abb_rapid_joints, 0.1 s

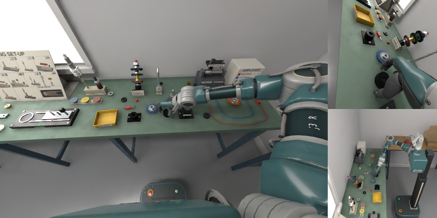R joints 98 42 -123 112 62 -30 36, 500 -39 28, 0 -1 -100, 64 77 -1, 66, tips 15 7 124, 24 85 125, 6 91 125, -10 41 61, -22 39 56. Torso joints 699. Base. Camera 129 -7 562, 60 -3 -80, -5 -100 0
MoveAbsJ [98.2,42.1,-123.0,111.7,61.7,-29.5,35.7], vmax, fine, tool0;
g_MoveTo 65.7;
Set_thumb [14.9,7.3,124.0];
Set_index [23.7,85.3,125.4];
Set_middle [6.2,90.7,125.0];
Set_ring [-9.9,40.8,60.8];
Set_little [-21.6,38.6,56.1];
Set_torso [699.0];
Set_base [0.0,0.0,0.0];

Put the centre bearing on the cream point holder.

MoveAbsJ [104.2,43.2,-122.0,115.2,65.9,-33.9,38.4], vmax, fine, tool0;
g_MoveTo 54.1;
Set_thumb [14.9,13.5,124.0];
Set_index [23.7,79.3,125.4];
Set_middle [6.2,83.7,125.0];
Set_ring [-9.9,39.9,66.4];
Set_little [-21.0,38.9,59.3];
